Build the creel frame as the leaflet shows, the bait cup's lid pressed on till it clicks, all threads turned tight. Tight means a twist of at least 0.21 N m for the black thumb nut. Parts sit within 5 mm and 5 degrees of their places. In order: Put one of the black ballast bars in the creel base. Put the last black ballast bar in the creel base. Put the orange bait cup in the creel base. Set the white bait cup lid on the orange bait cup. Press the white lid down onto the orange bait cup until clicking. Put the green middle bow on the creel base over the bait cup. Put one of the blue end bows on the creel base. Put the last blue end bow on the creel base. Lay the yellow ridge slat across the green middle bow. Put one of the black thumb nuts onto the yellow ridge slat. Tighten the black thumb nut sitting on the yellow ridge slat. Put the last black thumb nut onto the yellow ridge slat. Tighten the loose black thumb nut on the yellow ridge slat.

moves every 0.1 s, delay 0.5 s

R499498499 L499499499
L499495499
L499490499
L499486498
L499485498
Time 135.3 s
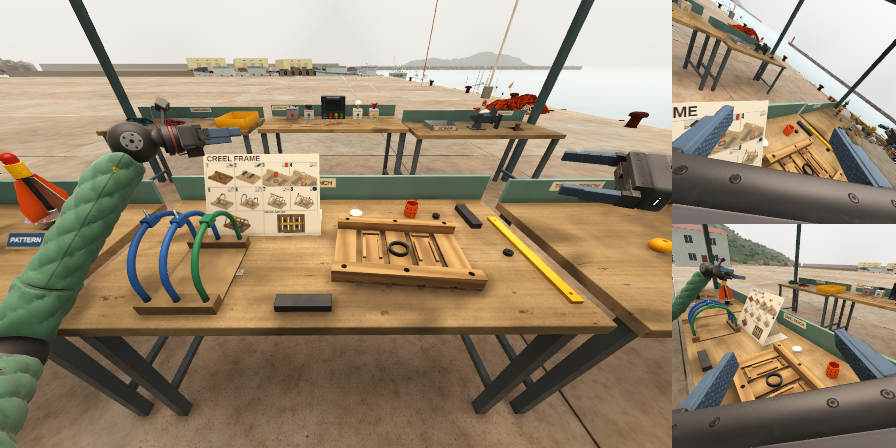C535 R616542358419507558555474579110e686612227 L432538412580507559558466426110e340616297 E501535

L499489499
L499494499
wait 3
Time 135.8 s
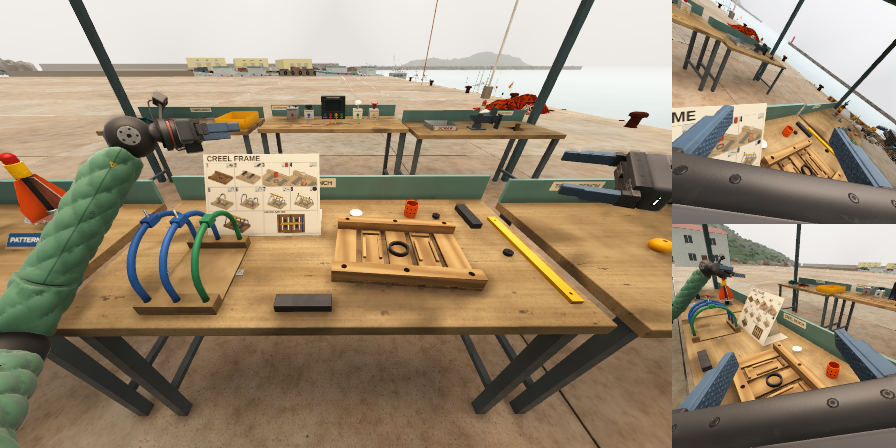C535 R616542358419507558555474579110e686612227 L432534412580507559558466426110e340614298 E501535

hold
hold
L498498498
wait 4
B500497500
B499493500
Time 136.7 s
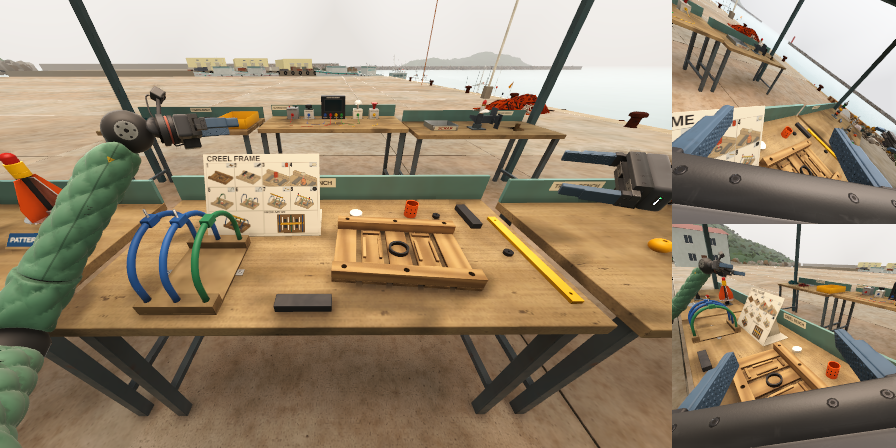C535 R616542358419507558555474579110e686612227 L432532412580507559558466426110e340613299 E501535

B498487500
B497482501
B496477501
B496472501
B495467501
B494463501
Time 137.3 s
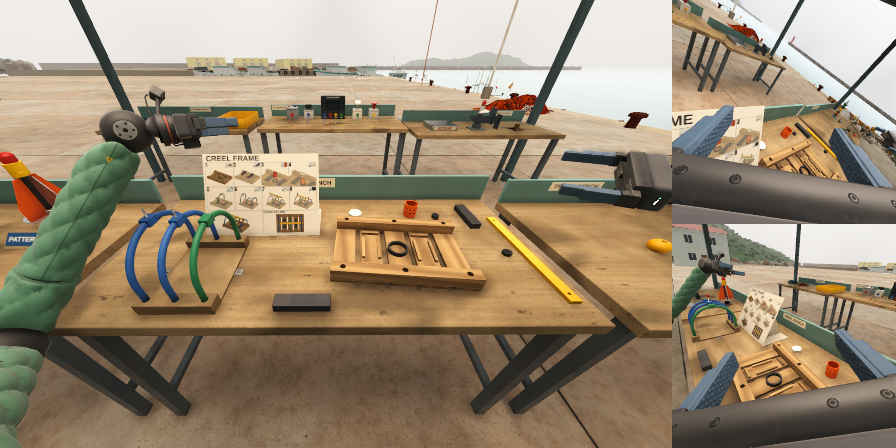C535 R616542358419507558555474579110e686612227 L432532412580507559558466426110e340613299 E501535

B493459501
B493453501
B492449501
B492446501
B492443501
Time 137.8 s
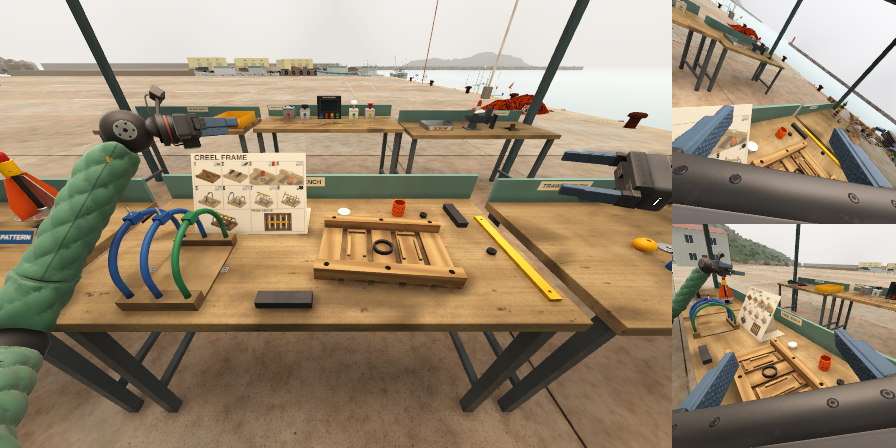C535 R616542358419507558555474579110e684612227 L432532412580507559558466426110e338613300 E501535

B491440502
B490438502
B490435502
B490432502
B489430502
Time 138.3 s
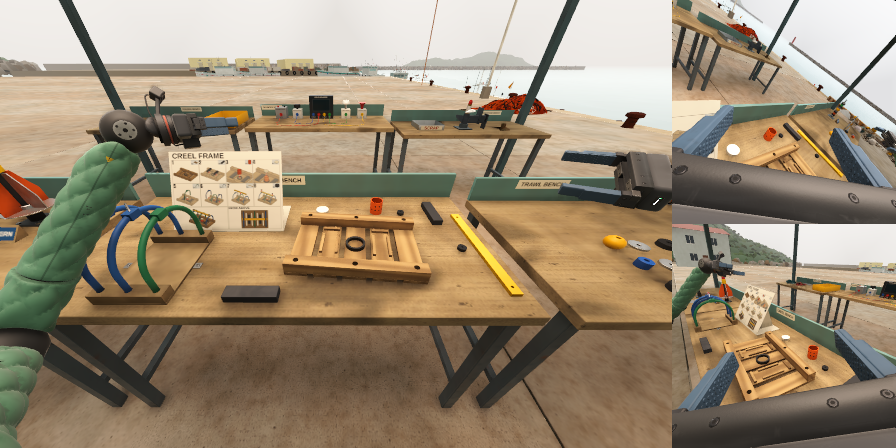C535 R616542358419507558555474579110e683612228 L432532412580507559558466426110e337613300 E501535

B489430502
B489429501
B490429502
B489428502
B489429502
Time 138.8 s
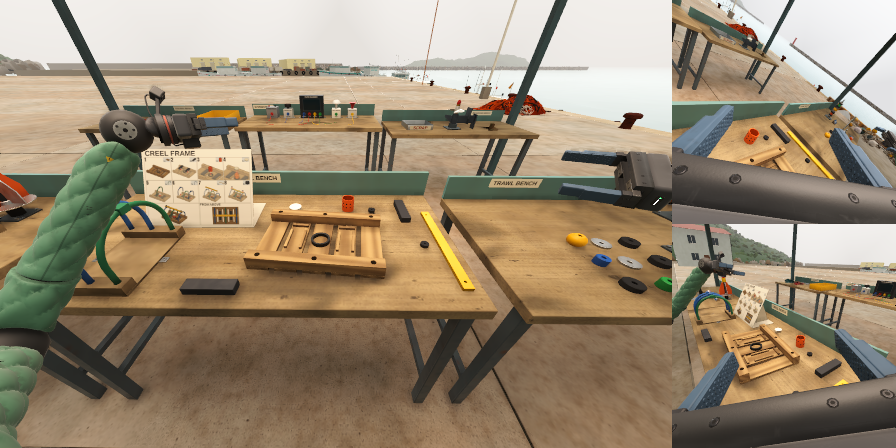C535 R616542358419507558555474579110e683612228 L432532412580507559558466426110e337613300 E501535

B489431501
B490430502
B490433502
B490434502
B490436501
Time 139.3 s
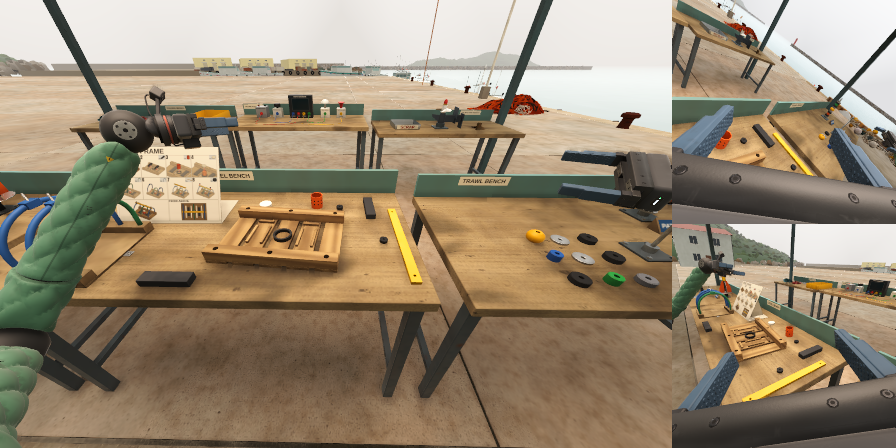C535 R616542358419507558555474579110e682612228 L432532412580507559558466426110e336613300 E501535

B491440501
B491442501
B491445502
B492450502
B493453501
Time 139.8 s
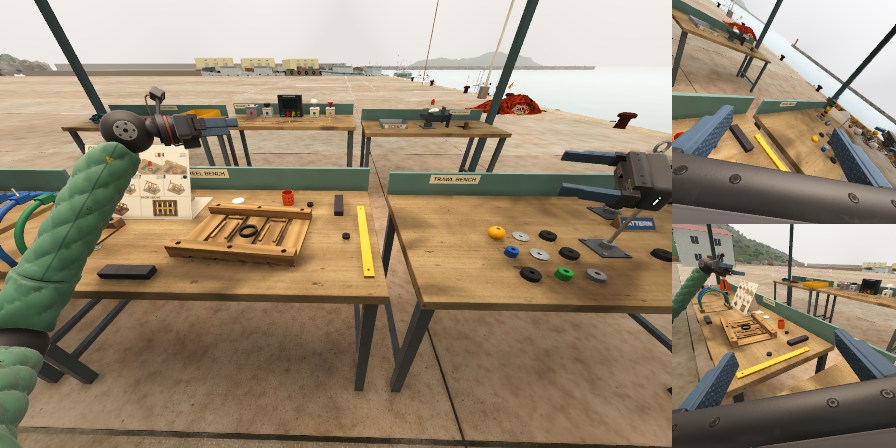C535 R616542358419507558555474579110e682612228 L432532412580507559558466426110e337613300 E501535

B494457501
B494461501
B495466501
R498498498 B495470501
B496476501
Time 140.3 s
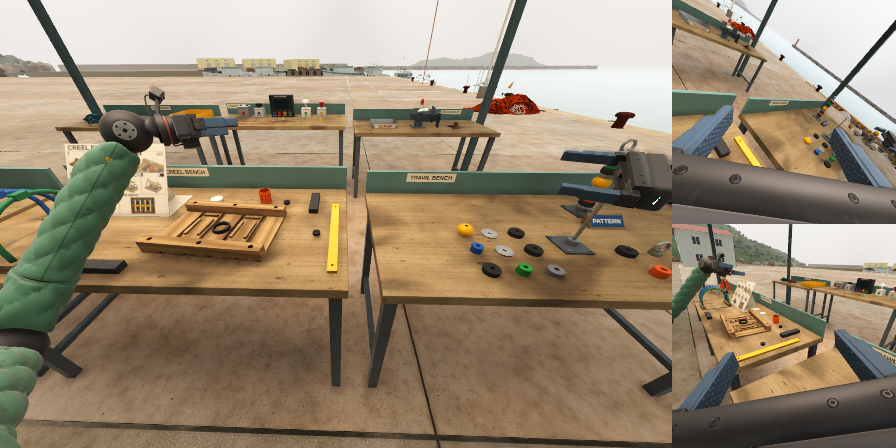C535 R616542358419507558555474579110e683612228 L431532412580507559558466426110e337613300 E501535

B497481501
B498486500
B499491500
hold
hold
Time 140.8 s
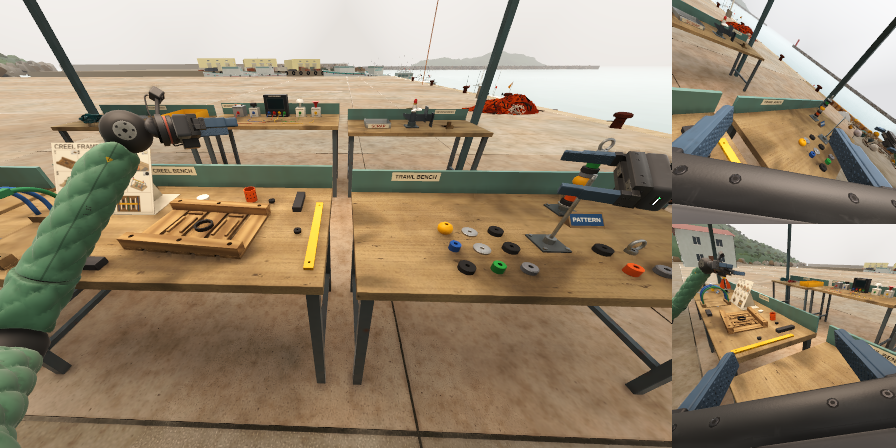C535 R616542358419507558555474579110e684612228 L431532412580507559558466426110e338613300 E501535

hold
hold
hold
hold
hold
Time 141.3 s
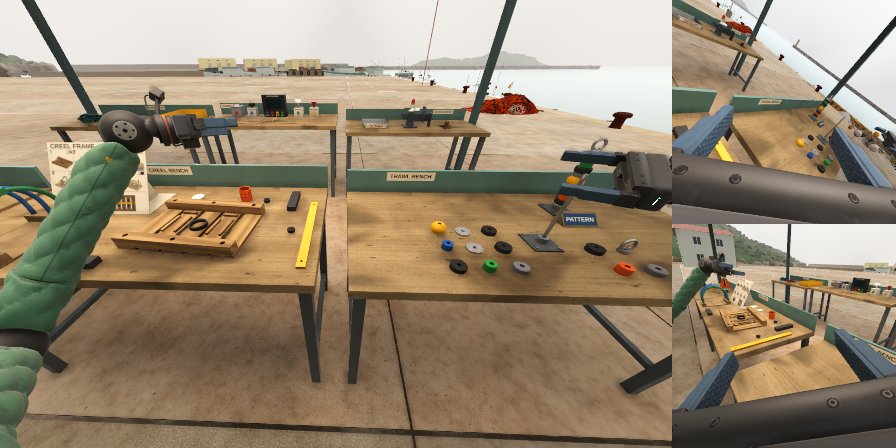C535 R616542358419507558555474579110e685612227 L431532412580507559558466426110e339613299 E501535

hold
E503499
E521495
E552488
E586480
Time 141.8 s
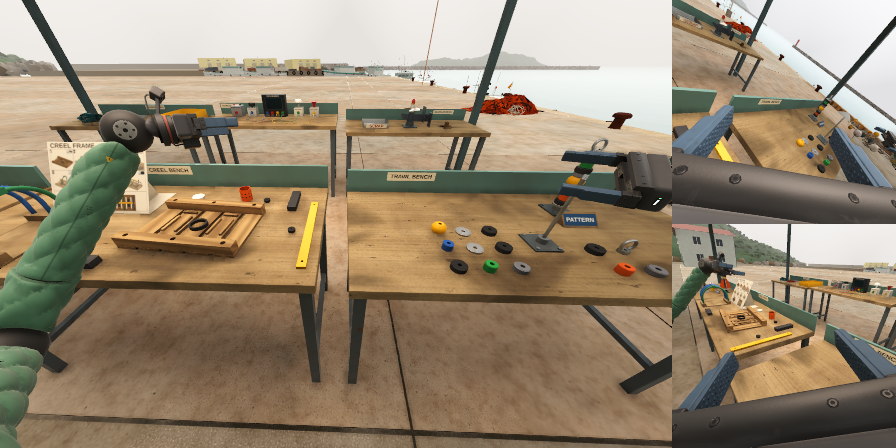C535 R616542358419507558555474579110e686612227 L432532412580507559558466426110e340613299 E501535

E609474
E613473
E597477
E563485
hold
hold
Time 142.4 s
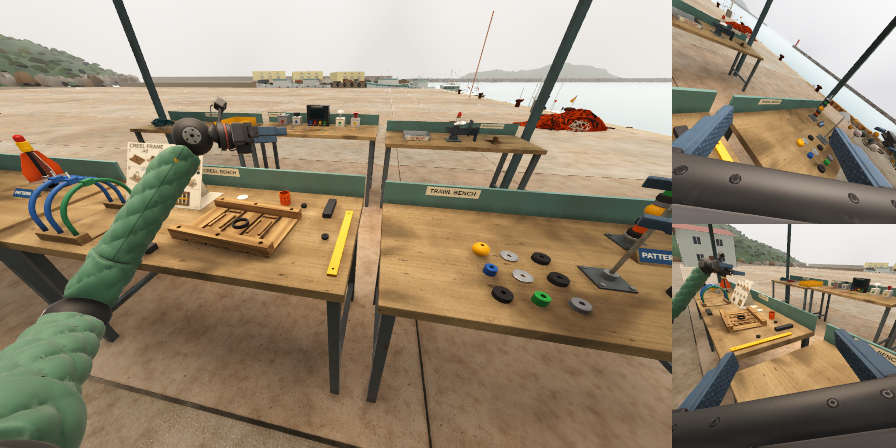C532 R642543330434507574571474566110e681614187 L473533422591507541541466415110e359614332 E514532

hold
hold
hold
hold
hold
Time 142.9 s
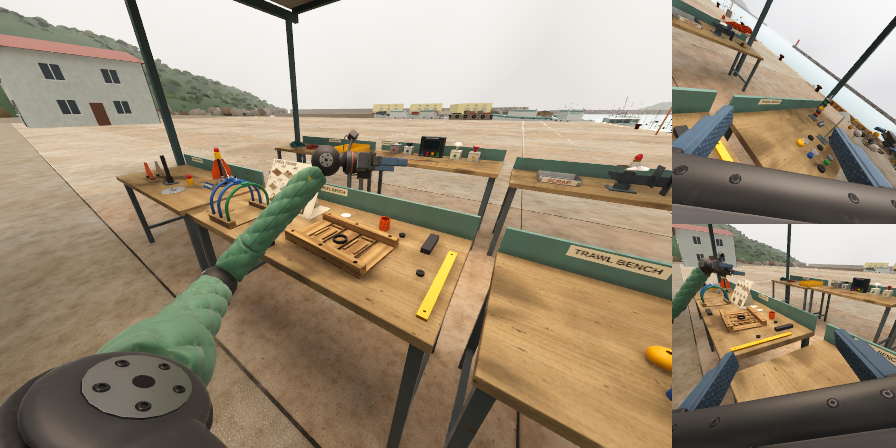C527 R671546267467507594591474533110e652616121 L551535418600507502505466406110e411616379 E536527

L499500500
L501502500499500502500
L503505500499499503500
L505507501498499505500
L506512502497498507500e500489505
L507515503496498509500e498485506
L507519504496497511500e497483507
L507523506495495512500e497481507
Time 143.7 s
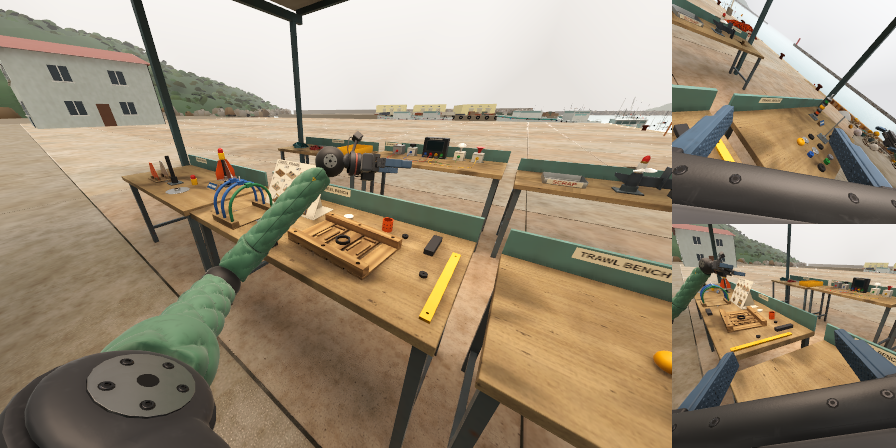C526 R671546266468507594591474533110e652616120 L553536417600509502505466406110e412616380 E537526

L505527508494493514500e496480507
L502529511494492515500e494477507
L499532514493491516500e494475507
L494535517493489517500e493472507
L489537520494486517500e491473505
